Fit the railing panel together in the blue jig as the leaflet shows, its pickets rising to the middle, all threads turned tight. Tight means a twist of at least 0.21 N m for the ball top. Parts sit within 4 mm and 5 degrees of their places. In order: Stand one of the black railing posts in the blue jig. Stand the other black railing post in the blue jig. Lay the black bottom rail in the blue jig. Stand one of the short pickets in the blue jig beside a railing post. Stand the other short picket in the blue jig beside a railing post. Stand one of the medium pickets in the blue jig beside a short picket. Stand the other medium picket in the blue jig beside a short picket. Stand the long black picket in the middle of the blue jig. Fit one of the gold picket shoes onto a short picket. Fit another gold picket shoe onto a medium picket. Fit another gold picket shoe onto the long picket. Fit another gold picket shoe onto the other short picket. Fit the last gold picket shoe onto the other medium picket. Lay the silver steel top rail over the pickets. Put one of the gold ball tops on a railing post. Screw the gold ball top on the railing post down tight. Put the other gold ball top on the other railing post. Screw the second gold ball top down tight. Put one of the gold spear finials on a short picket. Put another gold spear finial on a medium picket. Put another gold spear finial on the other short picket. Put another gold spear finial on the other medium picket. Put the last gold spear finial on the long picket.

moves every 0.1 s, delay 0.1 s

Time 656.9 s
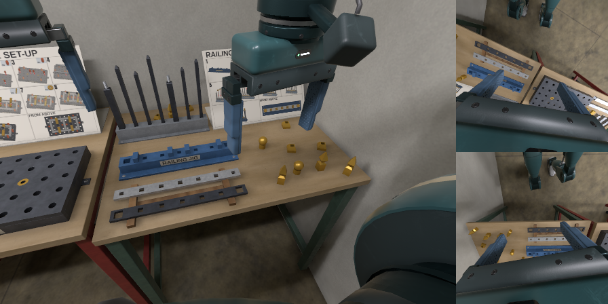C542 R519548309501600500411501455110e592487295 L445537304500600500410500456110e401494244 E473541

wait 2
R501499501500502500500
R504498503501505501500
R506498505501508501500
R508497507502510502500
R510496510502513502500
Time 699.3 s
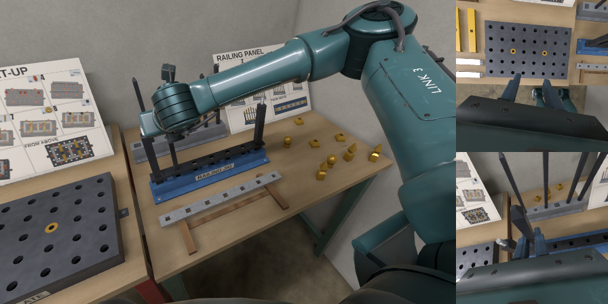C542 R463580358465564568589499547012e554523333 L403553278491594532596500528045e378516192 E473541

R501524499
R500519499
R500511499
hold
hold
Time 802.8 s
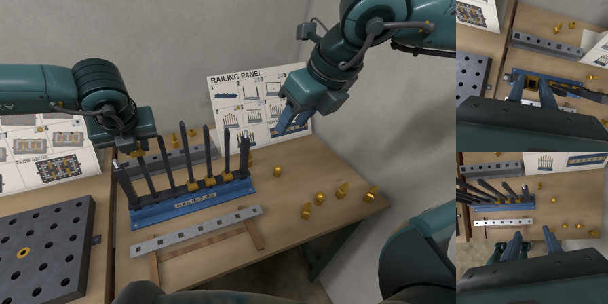C542 R533564336483594530586499552043e614519298 L451585341485589542594500534029e403517271 E479542

L499516500510500504500
L500513499514500505500e501501501
L500513499515500505500
L500512500515500506500
L501513500514500505509
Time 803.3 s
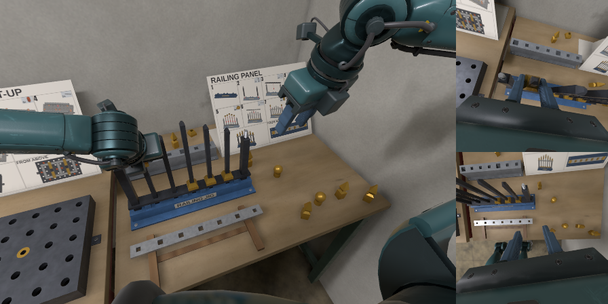C542 R533564336483594530586499552043e614519298 L451593341478577560594500534030e403520272 E479542

L501518500509500503500
L500524500504500501500e504515507
L500528500e505516507
L500530500e505519507
L500530500e504520506
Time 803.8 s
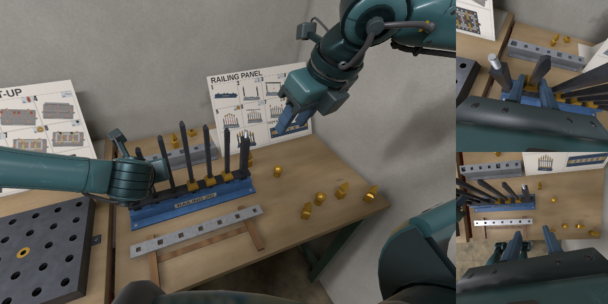C542 R533564336483594530586499552043e614519298 L451605341476569568594499534030e405528276 E479542

L500529500e504519505
L500529500
L500528500
L500525500
L500522499
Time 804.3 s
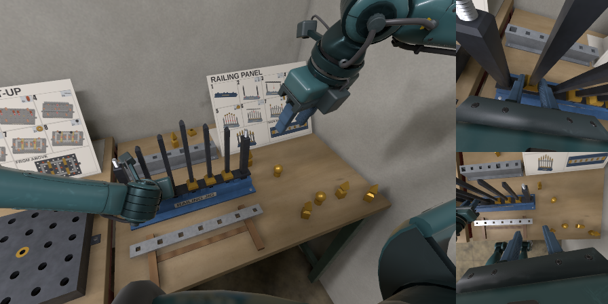C542 R533564336483594530586499552043e614519298 L451620341476569568594499534030e408538279 E479542

L500513499
hold
hold
hold
hold
R500488500 L500500500500500500513
